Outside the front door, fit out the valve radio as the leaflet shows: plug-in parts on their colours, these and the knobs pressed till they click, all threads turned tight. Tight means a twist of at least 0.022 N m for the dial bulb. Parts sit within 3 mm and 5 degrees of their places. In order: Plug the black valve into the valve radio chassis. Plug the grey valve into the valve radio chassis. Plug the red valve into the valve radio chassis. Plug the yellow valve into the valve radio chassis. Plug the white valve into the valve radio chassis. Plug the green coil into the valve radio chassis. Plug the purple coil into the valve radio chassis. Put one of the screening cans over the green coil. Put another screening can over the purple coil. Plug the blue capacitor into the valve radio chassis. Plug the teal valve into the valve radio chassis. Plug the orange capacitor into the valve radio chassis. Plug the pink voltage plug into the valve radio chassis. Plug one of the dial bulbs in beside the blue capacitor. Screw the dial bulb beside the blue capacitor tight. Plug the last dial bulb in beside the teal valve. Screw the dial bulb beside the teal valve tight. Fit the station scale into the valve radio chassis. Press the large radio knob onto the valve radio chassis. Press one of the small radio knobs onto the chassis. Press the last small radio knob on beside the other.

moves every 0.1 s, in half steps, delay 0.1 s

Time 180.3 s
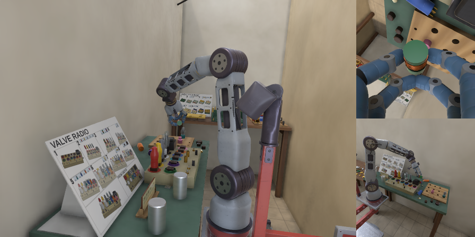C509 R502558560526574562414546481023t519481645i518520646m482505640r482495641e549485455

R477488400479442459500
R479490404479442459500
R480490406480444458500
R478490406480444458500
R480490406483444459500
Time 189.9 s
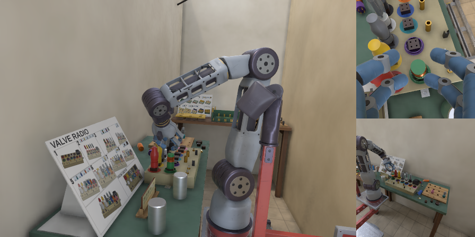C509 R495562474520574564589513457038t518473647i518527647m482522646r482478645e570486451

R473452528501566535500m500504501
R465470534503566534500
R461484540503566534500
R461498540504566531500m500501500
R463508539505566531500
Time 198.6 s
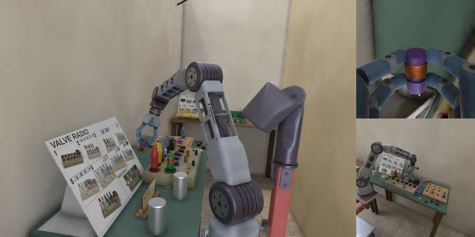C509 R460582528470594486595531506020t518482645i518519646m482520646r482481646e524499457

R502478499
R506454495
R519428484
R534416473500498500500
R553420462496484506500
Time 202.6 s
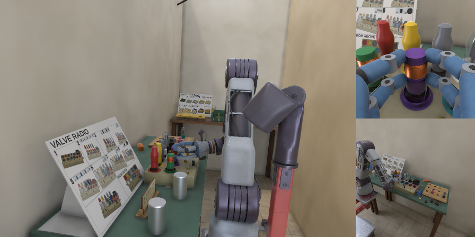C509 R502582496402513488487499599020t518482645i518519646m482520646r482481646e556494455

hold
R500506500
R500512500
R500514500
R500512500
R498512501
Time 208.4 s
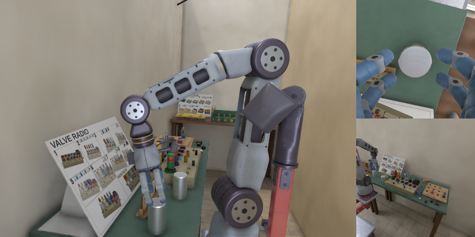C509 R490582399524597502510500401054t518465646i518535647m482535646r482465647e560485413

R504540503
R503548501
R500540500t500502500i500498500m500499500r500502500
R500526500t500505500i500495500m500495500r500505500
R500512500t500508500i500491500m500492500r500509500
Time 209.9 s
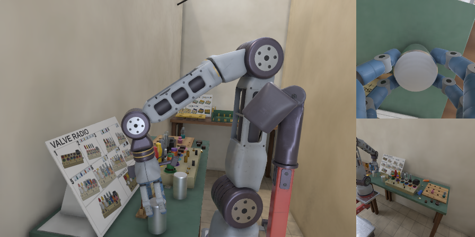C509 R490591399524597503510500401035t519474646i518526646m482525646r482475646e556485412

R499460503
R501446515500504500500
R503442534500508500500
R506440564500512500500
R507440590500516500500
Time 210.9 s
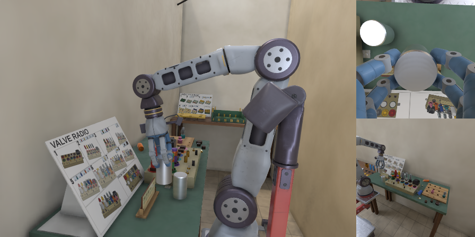C509 R493565434523597496486499401035t519474646i518526646m482525646r482475646e565486405

R509454617502524499500
R510456619502524499500
R511458618502522499500
R510464615501520497500
R508472607501516497500
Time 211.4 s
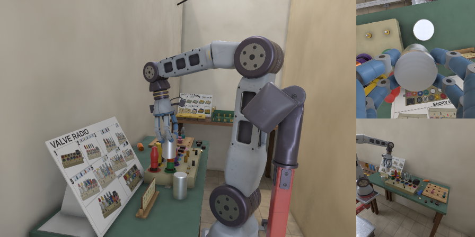C509 R496554464522597491466499406035t519474646i518526646m482525646r482475646e553485408

R506492583502512499500
R506510559502508499500
R502526532502504499500
R500532513
R500522500
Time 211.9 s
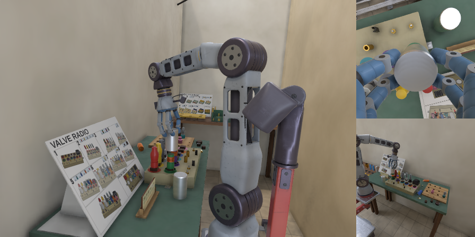C509 R497557477522597490460499408035t519474646i518526646m482525646r482475646e546485415

hold
hold
hold
R500518500504500503500
R501538502504500505500
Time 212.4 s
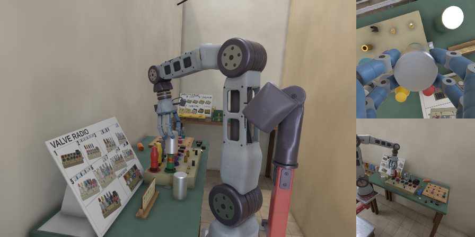C509 R496559477521597491460500408035t519474646i518526646m482525646r482475646e547485415

R501560502
R500570500501500502500
R500566500
R500552500
R500532500i501477492m501477491r501523492
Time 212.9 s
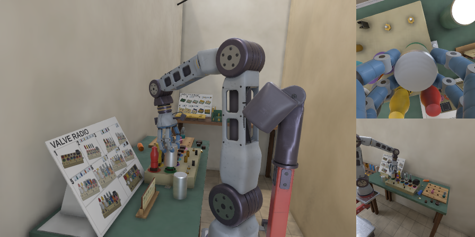C509 R496574477520598492460500408035t519474646i518526646m482525646r482475646e545485416

R500518500
R500510500
R500510500
R500510500
R500512500
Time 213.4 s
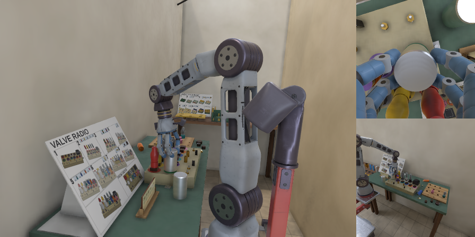C509 R496578477520598492460501408035t519474646i518526646m482525646r482475646e544485417

R500510500
Ri501477492m501477492r501523492
hold
Ri501477492m501477492r501523492
Rt499512496i501482495m501482494r501517495
Rt500504499i500494499m500494499r500506499
Rt500499500i500501500m500501500r500499500
hold
Rt500499500
Ri500500499m500501500r500499500
Rt500497500i500502500m500502500r500497500
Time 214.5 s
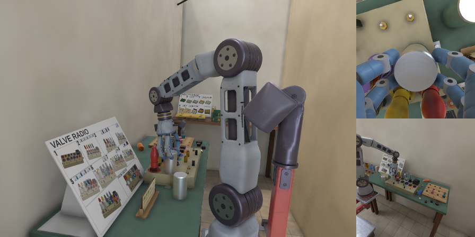C509 R496579477520598492460501408040t519472646i518528646m482527646r482473646e544485417

Rt500494500i500506500m500506500r500493500
Rt500494500i500507500m500507500r500493500
Ri500504500m500505500r500496500
R500496500
R500476500
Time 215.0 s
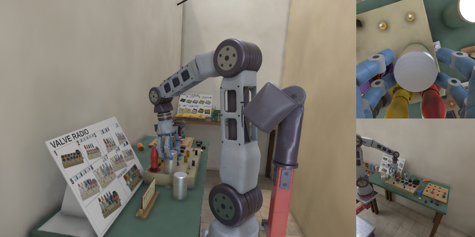C509 R496579477520598492460500408052t519466646i518534646m482534646r482466646e544485417

R500454500t499499500i500501500m500502500r500498500
R500438496500496500500
R505438487500488500500
R514456458499474498500
R522480430499460498500
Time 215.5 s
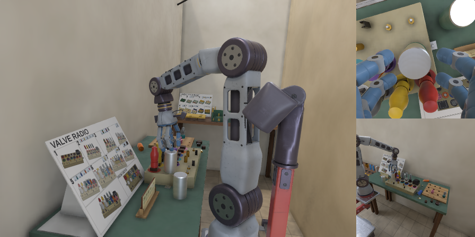C509 R497567475520598493465501406054t518465646i518535646m482535646r482465646e549485412

R529502407501444497500
R534520398500434496500
R532546403498434496500
R527564421498438496500
R516566450497452499500
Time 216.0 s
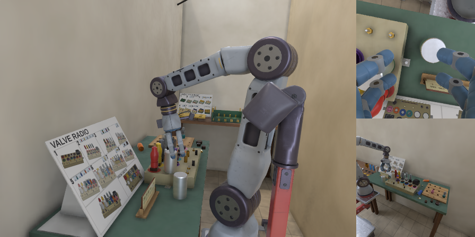C509 R505572453523597505517501401054t518465646i518535646m482536646r482465646e568487400

R509556476497468499500
R503534492
R501514497500496500500
hold
hold
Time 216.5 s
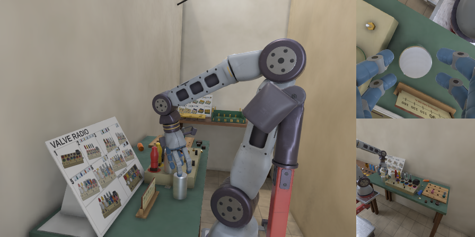C509 R507582448523597509536500407054t518465646i518535646m482536646r482465646e570487400

R500520500
R500538500
R501546502
R503538501t500501500i500499500m500499500r500501500
R502526499t500505500i500495500m500495500r500505500
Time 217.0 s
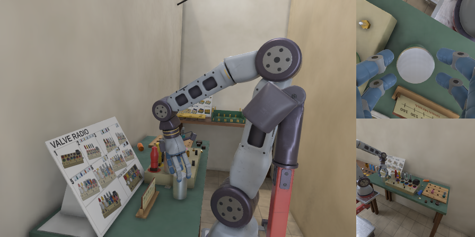C509 R507589448523597509536500407054t518465646i518535646m482536646r482465646e566486402

R500512500t500508500i500492500m500492500r500508500
Rt500510500i500490500m500489500r500511500
Rt500504499i500494499m500494499r500506499
Rt500509498i500486497m500486497r500514497
Rt500515495i500478493m500478493r500522493
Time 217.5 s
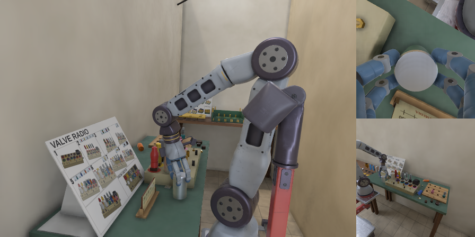C509 R507591448523597509536500407038t518473646i518527646m482528646r482473646e565486402

Rt500516495i500477493m500477493r500523492
hold
Rm500479493
hold
hold
R500478500
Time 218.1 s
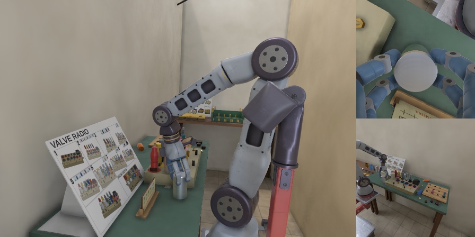C509 R507591448523597509536500407035t518474646i518525646m482526646r482474646e565486402

R500450500
R498416505
R498394514
R497384530500510500500
R493388545500524500500
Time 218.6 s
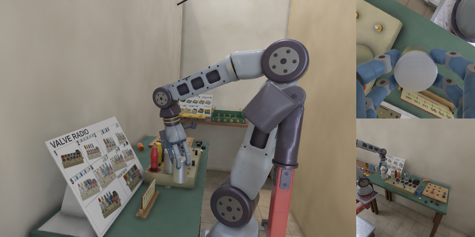C509 R506570451522597509534501406035t518474646i518525646m482526646r482474646e571488398

R490410560499544498500
R489434567499562498500
R489456571499572498500
R491468570500572500500
R491480570500572500500
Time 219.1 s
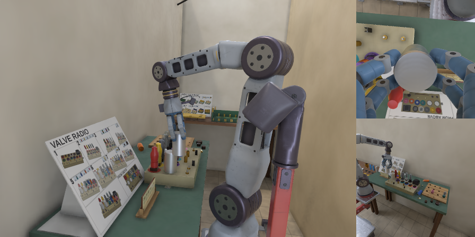C509 R504553467524597496482500402035t518474646i518525646m482526646r482474646e557485404

R491486570500572500500
R489490571499572498500
R491490570501572497500
R491496575501572497500
R492500577500570500500
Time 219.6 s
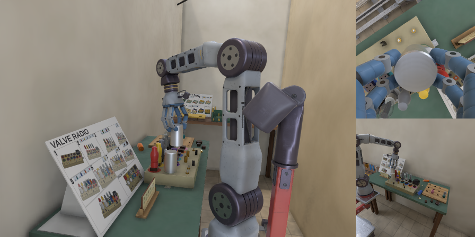C509 R501550485517597482427500432035t518474646i518525646m482526646r482474646e544485419

R491512570500560500500
R493520556502548499500
R496532533502530499500
R500534513501516502500
R499524503
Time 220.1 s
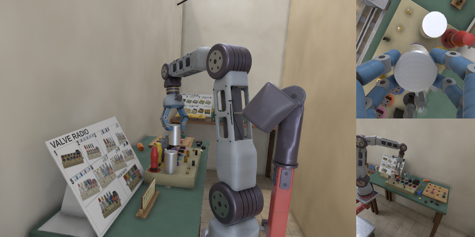C509 R499556496509597477407500463035t518474646i518525646m482526646r482474646e540487429

hold
hold
hold
R504518498504500500500
R505540496508500503500
R503560496
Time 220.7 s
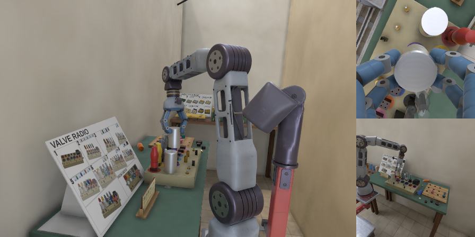C509 R500560496508597479407500464035t518474646i518525646m482526646r482474646e541486428

R502570499503500501500
R501568502
R502552499
R500534500
R500518500
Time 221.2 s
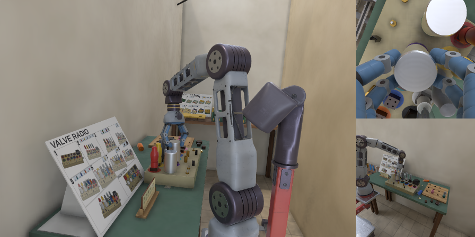C509 R500575496508598481407500464035t518474646i518525646m482526646r482474646e539487430

R500510500
R500508500
R500512500
R500518500
hold
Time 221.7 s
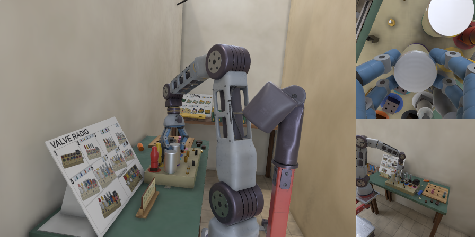C509 R500577496507598481407500464034t519474646i518525645m482525645r482474646e539487430

hold
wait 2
Rt500511497i500483495m500484495r500517495
Rt500504499i500494499m500494499r500506499
Rt500499500i500501500m500501500r500499500
hold
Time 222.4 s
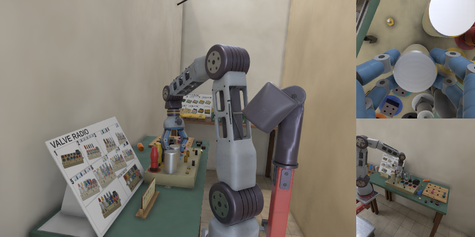C509 R500579496507598481407500464037t519473646i518527646m482527646r482473646e539487431

R500502500t500499500
Rt500499500i500500499m500501500r500499500
Rt500497500i500502500m500502500r500497500
Rt500494500i500506500m500505500r500494500
Ri500508501m500507501
Ri500505501m500505501
R500496500r500499501
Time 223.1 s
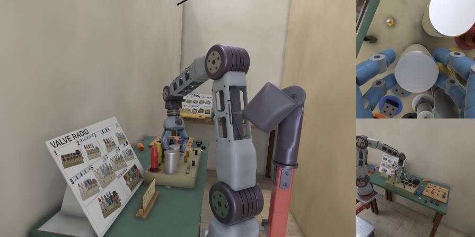C509 R500579496507598481407500464050t519467646i518533646m482533646r482467646e539487431

R500476500
R501454502t499501501i500498500m500498500r500501501
R503440505500504500500t499504501i500495500m500495500r500505500
R504442514496512500500i500495500r500505500
R511460537491526500500t500501500i500499500m500499500r500501500
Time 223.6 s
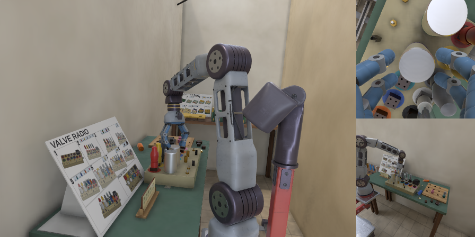C509 R500570497507598481406500466047t518469647i518532647m482532647r482468647e540487429

R517484565486540502500t500505499i500492499m500492499r500508499
R523504586482554504500t500502500i500498500m500499500r500502500
R526516594479564503500t500505499i500493499m500494499r500507499
R528524593477568502500t500499500i500501500m500501500r500499500
R526524589478570504500t500499500r500498500
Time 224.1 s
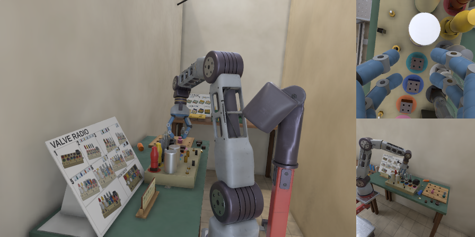C509 R505568515493594466400496509036t518473646i518526646m482526646r482475646e538493451

R526524585478570504500
R525524581479570503500
R523524578478568504500
R522522576478568504500
R525524577478570504500
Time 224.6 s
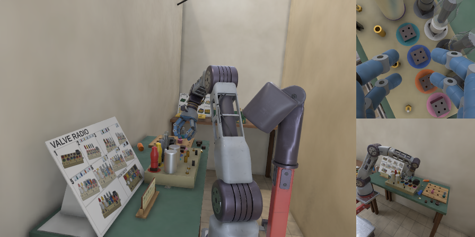C509 R510574536467585460424501565039t518472646i518527646m482527646r482472646e543504471

R523522578479570503500
R523522578480570505500
R523524578480570505500
R527526580478570504500
R526528583478570504500
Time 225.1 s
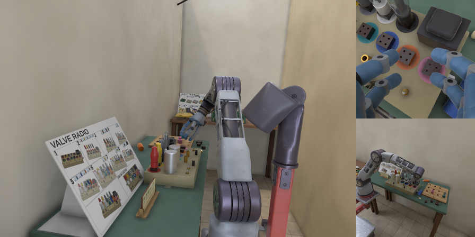C509 R515579556443577473476516596039t518472646i518527646m482528646r482472646e552512483

R525536586479568503500
R522540580482562504500
R518546562486550502500
R512542539490536502500
R504528518496520500500
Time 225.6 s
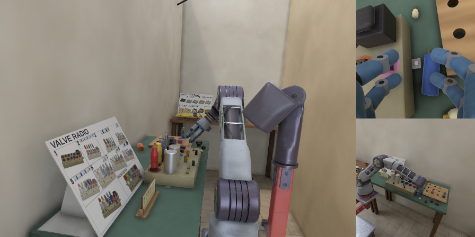C509 R520589576432573493525533591039t518472646i518528646m482528646r482472646e557520490

hold
hold
hold
R498522496501500502500
R497542495
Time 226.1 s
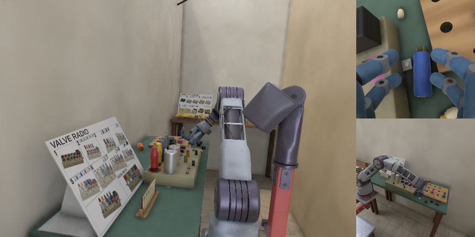C509 R521591578431573496531534589039t518472646i518528646m482528646r482472646e557520490

R498552496
R497542499500498500500t500501500i500499500m500499500r500501500
R500528500t500505500i500495500m500496500r500505500
R499516498t500508500i500492500m500492500r500507500
Rt500510500i500489500m500490500r500509500
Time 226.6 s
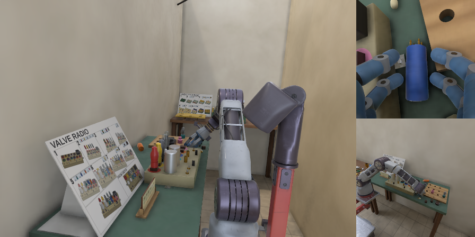C509 R520601577431572495529534589034t518475646i518525646m482526646r482476646e557523492

Rt500501500i500497500m500498500r500503500
Rt500506497i500490496m500488496r500512496
Rt500512494i500481491m500477490r500524490
Rt500519492i500474487m500469486r500531485
Rt500513494i500481490m500470486
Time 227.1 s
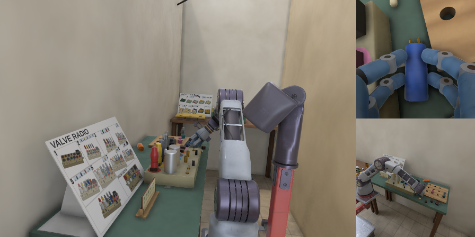C509 R520602577431572495530534589002t518488642i518507641m482522646r482479646e557522492

Rt500506497i500491495
Rt501500500i500499500m500479492r500521491
Rt500493502i500509504m500488496r500512496
Rt500487504i500518506m500498499r500502499
hold
Rt500502500i500498499m500485495r500515495
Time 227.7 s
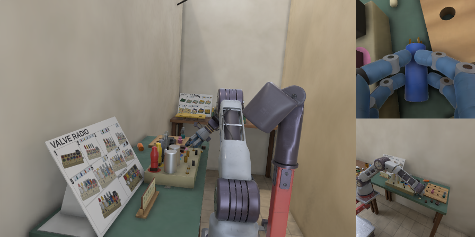C509 R520601577431572495530534589015t518482644i518513643m482523646r482478646e557522492

Rt500515494i500480491m500473489r500527488
Rt500518492i500475488m500469486r500531486
Rt500512495i500483492r500530486
Rt500503499i500495498m500474489r500526489
Rt500496502i500505503m500483495r500516495
R499492503t500489504i500514506m500493499r500506499
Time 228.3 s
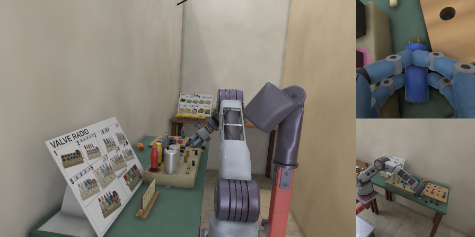C509 R520601577431572495530534589000t518491641i518503639m482522646r482480645e557522492

R497474504t500487504i500517506m500498500r500502500
R482460513t500497501i500504502m500487496r500512496
R457458531t500511495i500486493m500475489r500524489
R429468551t500518492i500476488m500469485r500531485
R405478562t500514494i500481490m500470486r500530486
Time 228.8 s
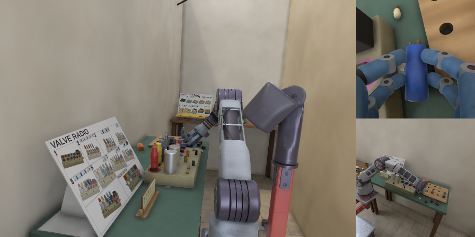C509 R514594581431572495530534589003t518488642i518507641m482522646r482480646e553525494

R387486555t500506498i500491496
R376492536t500500501i500499500m500478491r500522491
R370490510t500493502i500509504m500488496r500512496
R368490487t500487504i500518506m500498500r500502500
R371488465t500491503i500513505m500494499r500506499
